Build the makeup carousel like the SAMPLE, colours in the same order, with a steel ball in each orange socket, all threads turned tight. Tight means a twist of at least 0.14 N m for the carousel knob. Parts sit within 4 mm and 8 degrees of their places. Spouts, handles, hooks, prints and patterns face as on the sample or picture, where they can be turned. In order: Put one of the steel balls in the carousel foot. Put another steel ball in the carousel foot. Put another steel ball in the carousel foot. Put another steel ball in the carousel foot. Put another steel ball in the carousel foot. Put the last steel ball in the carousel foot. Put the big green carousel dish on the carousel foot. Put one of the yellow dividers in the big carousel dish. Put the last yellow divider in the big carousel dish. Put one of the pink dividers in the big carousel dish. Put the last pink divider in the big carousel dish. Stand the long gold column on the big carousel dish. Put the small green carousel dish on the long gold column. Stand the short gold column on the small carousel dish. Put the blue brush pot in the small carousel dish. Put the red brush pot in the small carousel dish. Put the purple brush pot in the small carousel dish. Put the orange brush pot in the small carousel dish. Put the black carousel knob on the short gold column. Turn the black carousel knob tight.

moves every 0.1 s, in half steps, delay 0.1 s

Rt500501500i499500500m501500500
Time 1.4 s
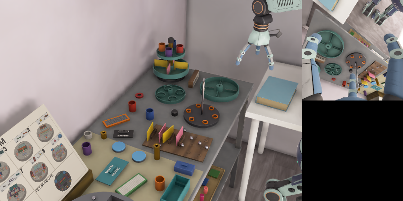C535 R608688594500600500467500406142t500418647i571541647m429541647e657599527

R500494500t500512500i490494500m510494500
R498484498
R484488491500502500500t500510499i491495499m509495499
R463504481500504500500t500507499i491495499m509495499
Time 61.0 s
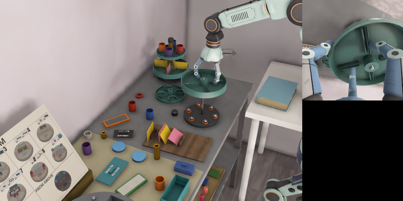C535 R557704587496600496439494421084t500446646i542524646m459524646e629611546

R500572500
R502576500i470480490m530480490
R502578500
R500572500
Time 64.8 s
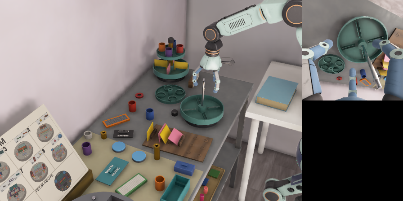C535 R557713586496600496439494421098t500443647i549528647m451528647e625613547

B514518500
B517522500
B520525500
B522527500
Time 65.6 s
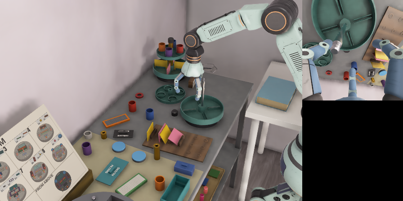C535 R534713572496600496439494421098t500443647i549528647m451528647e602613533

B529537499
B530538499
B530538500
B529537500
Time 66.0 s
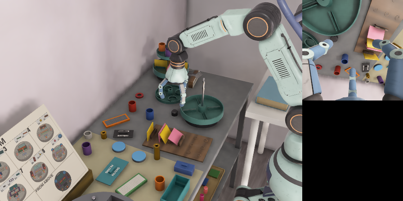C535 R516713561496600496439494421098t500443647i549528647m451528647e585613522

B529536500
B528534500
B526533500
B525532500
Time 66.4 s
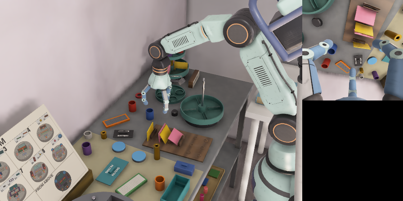C535 R498713550496600496439494421098t500443647i549528647m451528647e567613512

B523529500
B521526500
B518523500
B515519500
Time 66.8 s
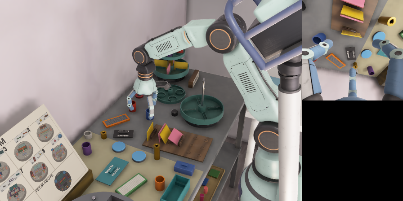C535 R484713542496600496439494421098t500443647i549528647m451528647e553613503

B513516500
B509512500
B506508500
hold
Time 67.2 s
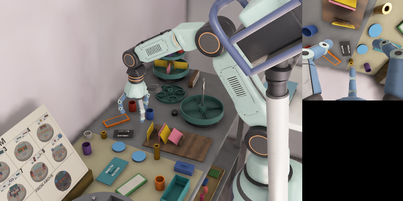C535 R476713537496600496439494421098t500443647i549528647m451528647e545613498

hold
hold
hold
hold
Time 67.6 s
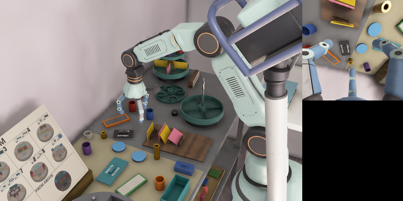C535 R476713537496600496439494421098t500443647i549528647m451528647e544613498

R502490500500502500500t500509500i493496500m507496500
R505484503500508500500t500513500i490494500m511494500
R511494506500518498500i490494500
R516510507500526498500t500511500i490494500m510494500
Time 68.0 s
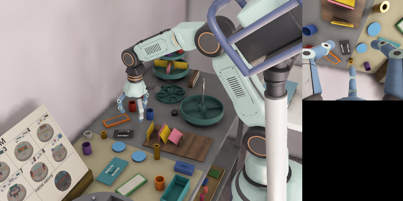C535 R476711537496600496437494422085t500450647i544525647m456525647e545612497

R514518507500532498500t500511500i489494500m510494500
R514518507502534498500t500511500i489494500m510494500
R514520507502536498500t500512500i489494500m510494500
R514520507500536498500t500512500i489494500m511494500
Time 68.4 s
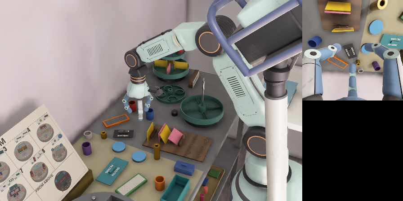C535 R479714539497600497421496439058t500464647i532519647m468519647e546612498

R514520507500536498500t500511500i489494500m511494500
R513520505500536498500t500504499i495497499m505497499
R513520505502536498500t500512495i485491493m515492493
R511520506502536498500t500503499i496498498m504498498
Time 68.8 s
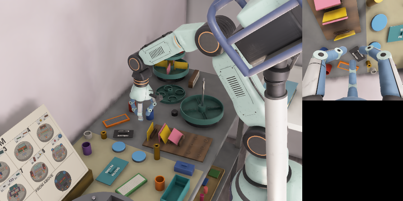C535 R482719540498600497407497463032t500477647i521512647m479512647e545612499

R513520505500536498500t500508497i490494496m510494496
R514520507500536498500t500495502i506503503m494503503
R514520507502534498500t500501500i498499500m502499500
R513520505502536498500t500496503i506504504m494503504
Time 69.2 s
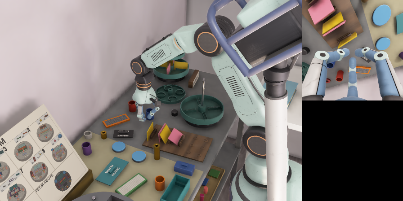C535 R485723542498600498401498490015t500483644i513507643m487508643e545613500

R511520506502536500500t500498502m497502502
R511520506502534500500i504502502
R511520506502530498500
R509520504500526498500
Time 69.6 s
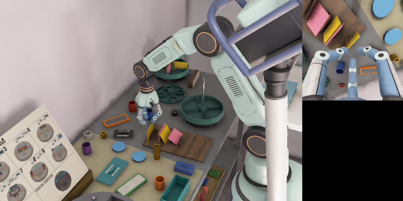C535 R488728543499600500401499517025t500479647i518511647m482510646e544614501

R505516503500518500500
R502512502500512500500
hold
R500502500
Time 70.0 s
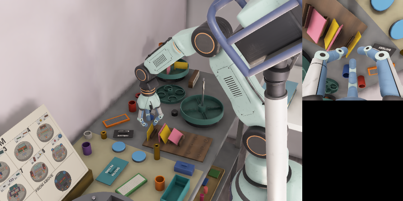C535 R489731544500600500405500531026t500479647i519511647m482511646e543615502

hold
hold
R500510500t500505500i495497500m504498500
R500520502
R500526502t500506500m504498500
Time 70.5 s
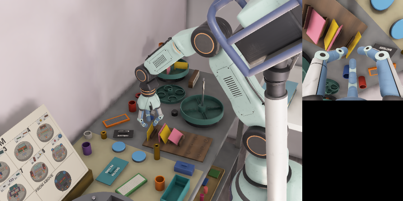C535 R489733544500600500405500532025t500480647i518510647m482510646e543615503

R500526502t500505500i495497500m504497500
R500518500t500505500i495497500m504497500
R500510500t500505500i495497500m504497500
Rt500505500i495497500m504498500
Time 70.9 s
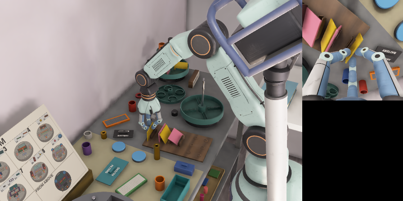C535 R489738544500600500405500532012t500487647i512507647m487507647e540617504

Rt500500499i499500500m504498500
Rm505497500
Rm505497500
Rt500503499i497497498m502498498
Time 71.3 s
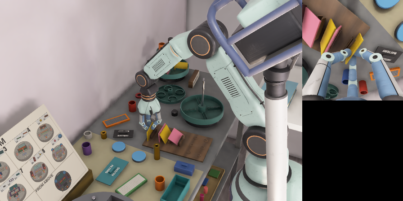C535 R489738544500600500405500532007t500488647i510506647m491506647e540617505

Rt500507498i493495496m504497496
Rt500510496i489493494m507495494
Rt500510495i489493494m509493494
R500498500i491493494
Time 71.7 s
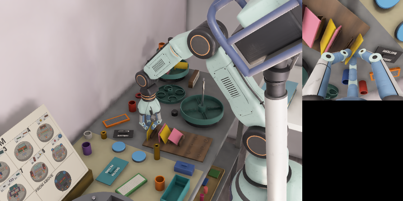C535 R489738544500600500405500532003t500489646i507505646m493505646e540618505

R500480500i492493495
R500462500t500508496
R502456500
R506458501500502500500
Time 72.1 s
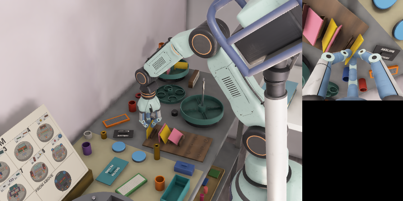C535 R489734544500600500405500532002t500490646i506505646m493505646e542616503

R528450504500512500500
R553440509500522500500i492492495m507492495
R578444512500526500500
R595452514500530500500
